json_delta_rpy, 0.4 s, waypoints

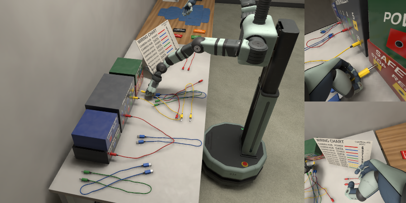R 480 -311 1158, -11 84 -53, 65 -35 -68, 14, tips 14 20 90, 14 58 91, 5 37 62, -8 34 56. L 666 199 817, 47 -18 -86, 5 -97 23, 0, tips 14 -30 91, 16 -43 92, 6 -38 53, -8 -37 47. Base. Camera 339 1475 1867, 17 -74 -65, -98 -21 -1

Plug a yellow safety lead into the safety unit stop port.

{"right": {"rotation": {"roll": -0.1, "pitch": 0.0, "yaw": 0.0}, "thumb": {"thumb_x": 0.0, "thumb_y": -0.1, "thumb_z": 0.0}, "index": {"index_x": -0.2, "index_y": -0.6, "index_z": 0.2}, "middle": {"middle_x": 0.3, "middle_y": -0.3, "middle_z": 0.7}, "ring": {"ring_x": 0.0, "ring_y": 0.0, "ring_z": 0.1}}, "left": {"position": {"x": 2.0, "y": -1.2, "z": 10.5}, "rotation": {"roll": 0.2, "pitch": -2.1, "yaw": 0.5}, "thumb": {"thumb_x": 0.9, "thumb_y": -6.0, "thumb_z": -3.0}, "index": {"index_x": 1.0, "index_y": 4.9, "index_z": -3.0}, "middle": {"middle_x": 0.0, "middle_y": 0.0, "middle_z": -0.1}, "ring": {"ring_x": 0.0, "ring_y": 0.0, "ring_z": -0.1}}}
